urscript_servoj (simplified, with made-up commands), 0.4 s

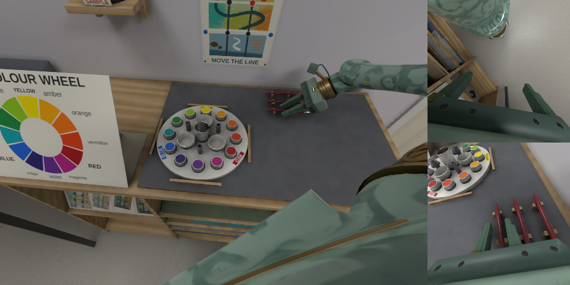R joints 27 83 -51 78 162 -59 98, 427 -493 856, 40 59 -70, 82 -57 -1, 28. L joints -24 12 -2 110 34 -84 40, 223 275 625, 10 -2 -100, -16 99 -4, 110. Torso joints 321. Base. Head -30 55. Camera 134 -36 1346, 50 -29 -82, -50 -87 0
right: servoj([0.4765, 1.4564, -0.8852, 1.3533, 2.8281, -1.0369, 1.7144])
right: rq_move(191)
left: servoj([-0.4256, 0.2094, -0.0421, 1.9116, 0.5934, -1.4717, 0.6989])
left: rq_move(0)
set_torso([0.321])
set_base([0.000, 0.000, 0.0000])
set_head([-0.5250, 0.9611])

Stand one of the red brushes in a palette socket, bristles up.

right: servoj([0.4773, 1.4546, -0.8848, 1.3505, 2.8280, -1.0393, 1.7148])
right: rq_move(255)
set_base([0.000, 0.000, -0.0003])
set_head([-0.5232, 0.9609])
